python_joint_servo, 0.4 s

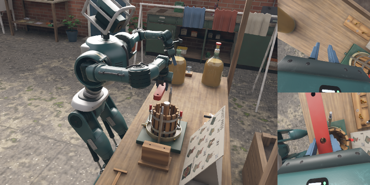R joints 104 25 -98 114 -78 59 -3, 361 41 296, -1 41 -91, 100 0 -1, 40. L joints 105 94 -90 131 -103 91 54, 365 416 322, 35 19 -91, 34 -94 -7, 28. Torso joints 355. Base. Camera 578 -1203 913, -24 85 -46, 95 30 5
right.servo_j([1.809, 0.438, -1.703, 1.995, -1.359, 1.031, -0.048])
right.gripper.move(0.040)
left.servo_j([1.830, 1.644, -1.577, 2.288, -1.797, 1.595, 0.950])
left.gripper.move(0.028)
torso.move(0.355)
base.move(0.000, 0.000, 0.000)

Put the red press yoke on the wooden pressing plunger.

right.servo_j([1.797, 0.480, -1.697, 1.980, -1.343, 1.041, -0.109])
right.gripper.move(0.030)
left.servo_j([1.830, 1.642, -1.577, 2.289, -1.797, 1.597, 0.953])
